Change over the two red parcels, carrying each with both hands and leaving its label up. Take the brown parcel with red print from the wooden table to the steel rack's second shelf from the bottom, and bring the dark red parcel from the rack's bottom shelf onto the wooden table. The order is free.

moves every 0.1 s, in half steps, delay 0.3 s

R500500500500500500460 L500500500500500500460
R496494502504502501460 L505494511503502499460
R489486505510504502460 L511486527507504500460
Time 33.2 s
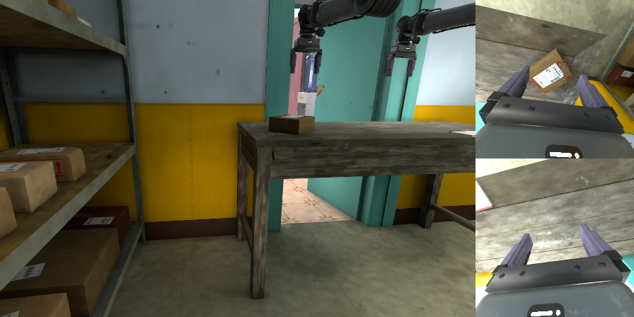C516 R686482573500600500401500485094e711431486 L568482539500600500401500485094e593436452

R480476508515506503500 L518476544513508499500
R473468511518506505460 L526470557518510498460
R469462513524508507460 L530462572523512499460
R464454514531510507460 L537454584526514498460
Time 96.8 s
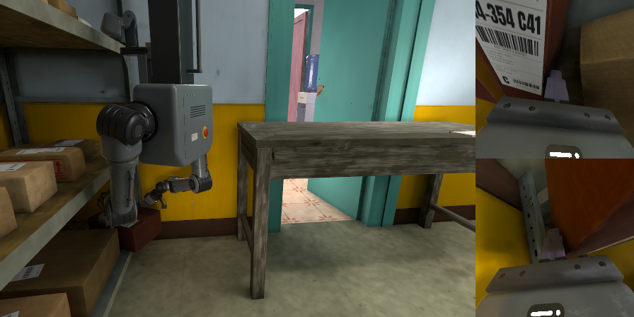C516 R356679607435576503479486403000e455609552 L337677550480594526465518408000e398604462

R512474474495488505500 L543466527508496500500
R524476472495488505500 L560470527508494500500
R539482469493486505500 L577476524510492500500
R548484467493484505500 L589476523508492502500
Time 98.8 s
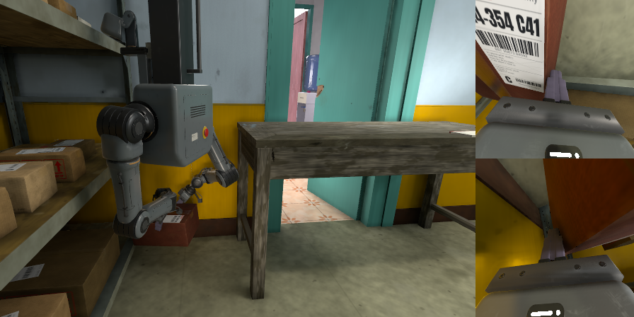C516 R408673609437577493497489401000e488599553 L401673549475594522483518403000e412608451

L502486529508504502500
hold
R487496473
hold
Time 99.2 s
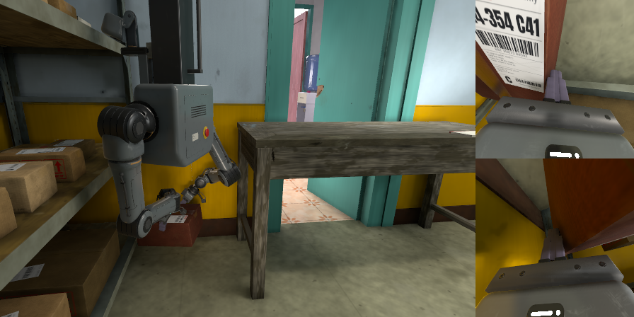C516 R411674609437577493497489401000e489599553 L404674549476594522483519403000e413608451

hold
hold
hold
hold
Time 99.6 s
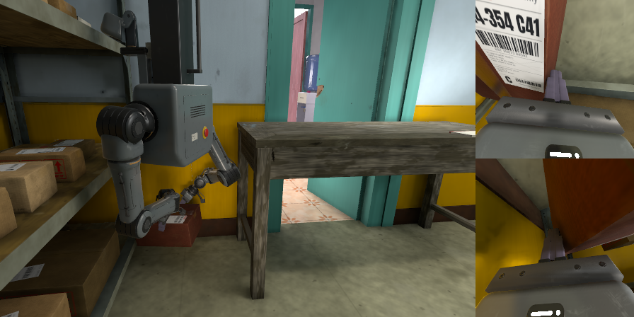C516 R410674609437577493497489401000e489599553 L403674549475594522483519403000e413608451

hold
hold
hold
hold
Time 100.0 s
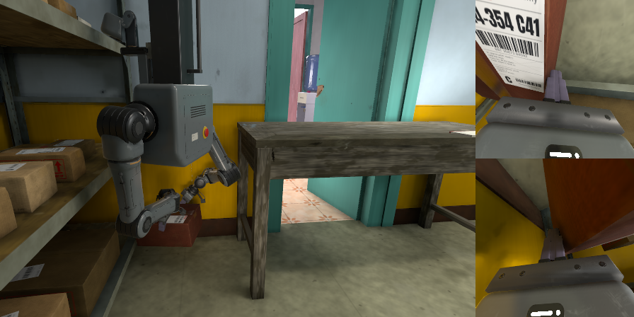C516 R410674609437577493497489401000e489599553 L403674549475594522483519403000e413608451

R491492474 L506482530
R489486473e498494502 L504476529e502490511
R489478473e497484504 L504468529e502480511
R489472473e497476504 L504462531e504472511
R491466474e497470504 L504456531e504466511
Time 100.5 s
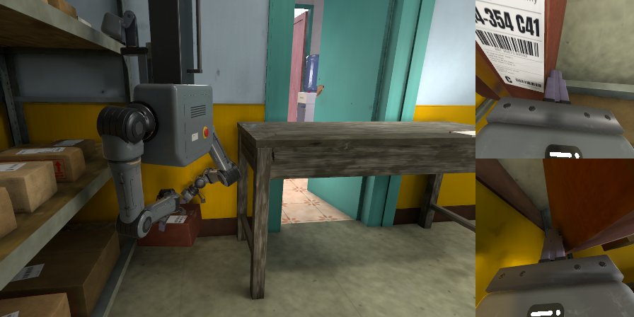C516 R411673609437577493497489401000e489598553 L404673549476594522483519403000e413608451

R491458474e499464504 L504448529e504460511
R489450473e499460504 L504440529e502458511
R489444473e502458502 L506434530e498458510
R491444474e502458502 L504434529e496458509
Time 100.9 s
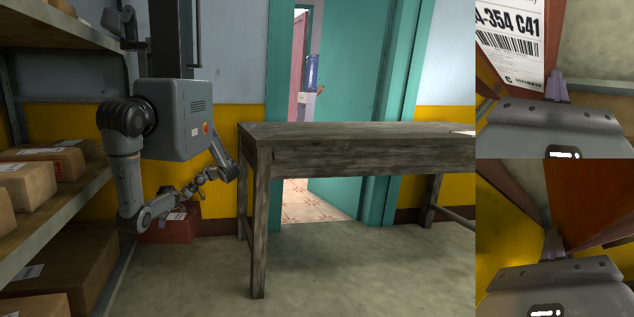C516 R411667609437577493497489401000e489592553 L403667549476594522483519403000e413601451

R491452474e500460502 L504442529e502458511
R489458473e499460504 L504446529e504458509
R489454473e499460504 L506444530e502458511
R491454474e500460502 L506444530e502458511
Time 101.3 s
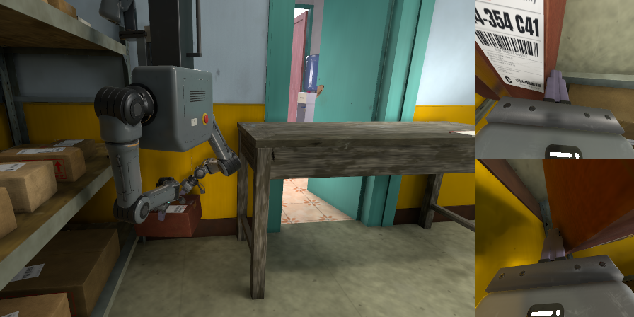C516 R410656609437577493497489401000e489582553 L403657549476594522483519403000e412592451

R491454474e500460502 L504444529e504458509
R491456474e500460502 L504446529e506458509
R491454474e499460504 L506444530e504458511
R491456474e499460504 L506446530e502458511
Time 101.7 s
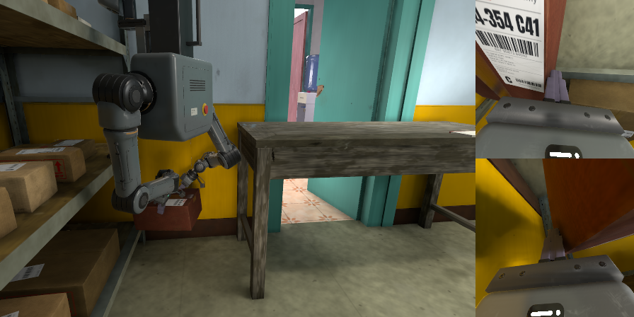C516 R410649609437577493497489401000e489576553 L403649549475594522483519403000e412585452

R491454474e500460502 L504442529e502458511
R489454473e500460502 L504444529e502458509
R489456473e499460504 L506446530e504458509
R490458471e499460504 L505446527e504458509
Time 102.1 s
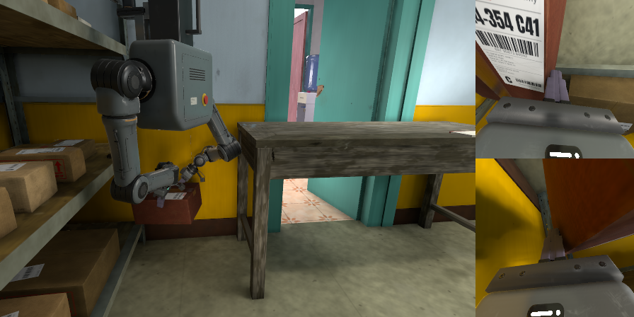C516 R411639609437577493497489401000e489564553 L403639549476594522483519403000e412574452

R492452472e500460502 L506442528e504458511
R491454474e500460502 L506444530e504458511
R491456474e497460504 L506446530e504458509
R491454474e499460504 L504444529e502458509
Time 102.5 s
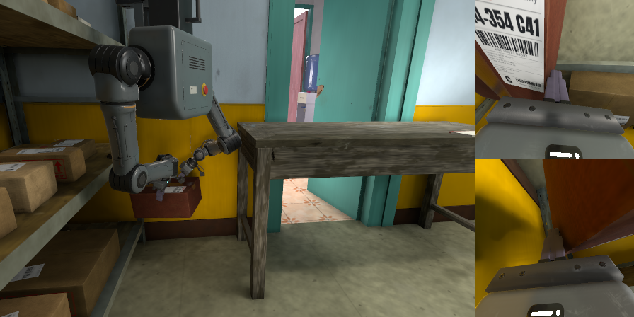C516 R410630609437577493497489401000e489555553 L403630549475594522483518403000e412565452

R489454473e499460504 L504444529e502458511
R489454473e499460504 L504444529e504458511
R489454473e500460502 L506444530e504458511
R491454474e500460502 L506442530e502458511
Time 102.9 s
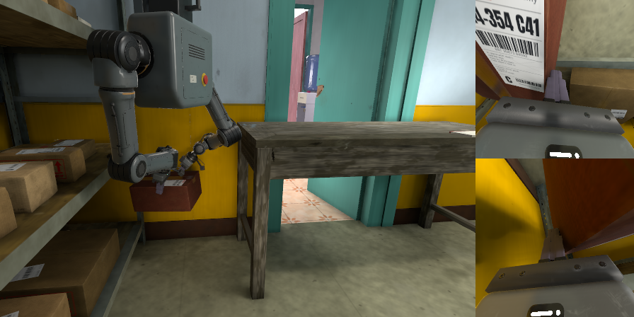C516 R410622609437577493497489401000e489549553 L404622549476594522483519403000e412558451

R491454474e500460502 L504444529e502458511
R491456474e500460502 L504446529e504458509
R492456472e500460502 L504446529e504458509
R490454471e500460502 L506444528e504458511
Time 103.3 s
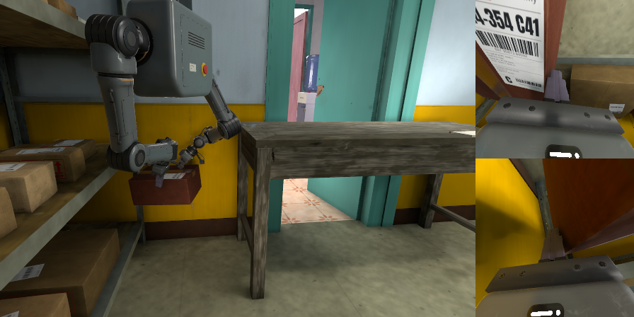C516 R410612609437577493497489401000e489537553 L403612549475594522483518403000e412547452

R489454473e499460504 L506442528e502458511
R491454474e499460504 L506444530e504458511
R491454474e499460504 L504444531e504458511
R491456474e498462502 L504448529e504458509
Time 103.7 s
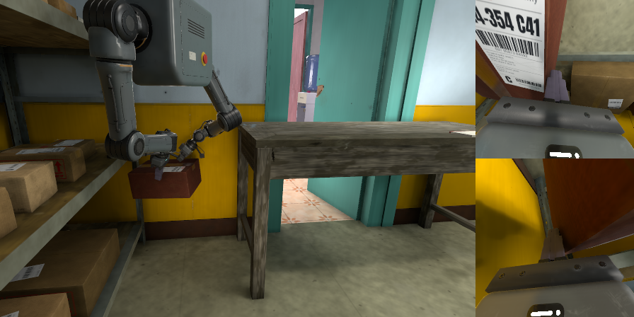C516 R410604609437577493497489401000e489531553 L403604549476594522483519403000e412540451

R490462471e495462503 L505452527e506458509
R490470471e495466503 L506460528e508462510
R491478474e497476504 L506468530e506474511
R491486474e499490504 L506474530e504488511
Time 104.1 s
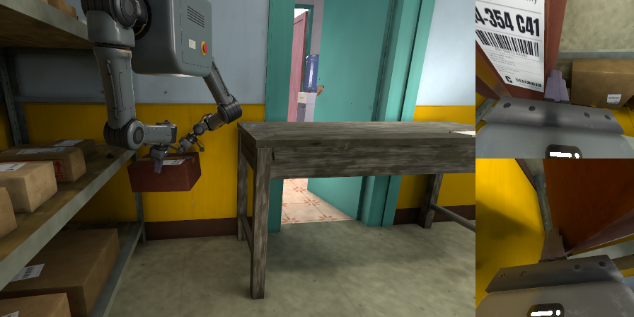C516 R410594610437577493497489401000e489520553 L403594549476594523483519403000e412529451

hold
hold
hold
hold
